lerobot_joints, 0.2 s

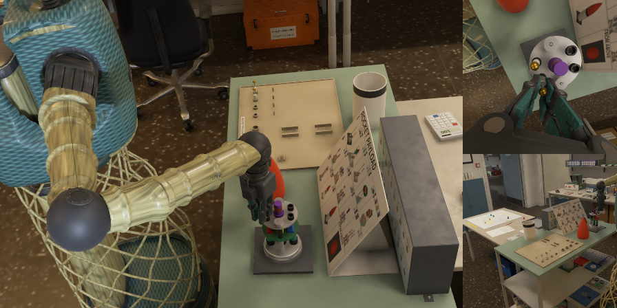R joints 152 82 10 128 -95 -71 -1, 499 -459 208, -1 0 -100, 68 -73 0, 10. Torso joints 795. Base. Camera 419 -1478 1349, 2 74 -67, 98 -14 -13
{"j1.pos": 152.2, "j2.pos": 81.7, "j3.pos": 9.7, "j4.pos": 128.4, "j5.pos": -95.4, "j6.pos": -71.3, "j7.pos": -1.1, "grip.pos": 9, "t1.pos": 795.4, "forward.pos": 0.0, "left.pos": 0.0, "turn_left.pos": 0.0}

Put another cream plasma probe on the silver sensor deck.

{"j1.pos": 151.3, "j2.pos": 81.3, "j3.pos": 9.8, "j4.pos": 128.4, "j5.pos": -95.7, "j6.pos": -70.4, "j7.pos": -0.8, "grip.pos": 0, "t1.pos": 795.4, "forward.pos": 0.0, "left.pos": 0.2, "turn_left.pos": 0.0}
